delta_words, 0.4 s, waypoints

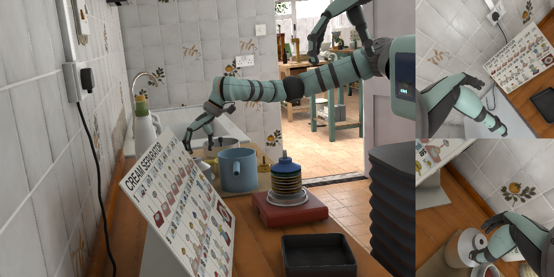R -57 338 1276, 0 100 0, -99 0 -16, 48, tips 12 9 105, 20 69 105, 5 69 106. L 219 52 716, 0 100 0, 99 0 12, 81, tips 13 10 103, 18 -89 104, 3 -90 105. Base. Camera 502, -2 23 97, 100 10 0

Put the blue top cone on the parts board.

R right 113 up 26 near 84 ccw 11 open 1t500499500i500501500m500501500 L right 0 tipaway 0 B500500500
